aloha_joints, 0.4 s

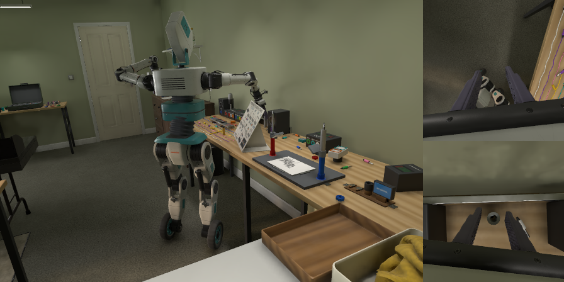R joints 88 33 -119 45 -90 60 -107, 649 -449 70, 20 -28 -94, -82 -57 0, 51. L joints 136 76 -113 108 -73 108 -87, 371 400 339, 0 0 -100, 87 -49 0, 52. Torso joints 382. Base. Camera -1581 -850 576, 89 36 -29, 36 -93 -7
[2.368, 1.320, -1.967, 1.881, -1.271, 1.876, -1.517, 0.40, 1.532, 0.583, -2.076, 0.791, -1.571, 1.047, -1.866, 0.40, 0.382, 0.000, 0.000, 0.000]

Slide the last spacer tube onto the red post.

[2.368, 1.321, -1.967, 1.881, -1.271, 1.876, -1.517, 0.40, 1.495, 0.565, -2.072, 0.757, -1.570, 1.020, -1.870, 0.40, 0.382, 0.000, 0.000, 0.000]
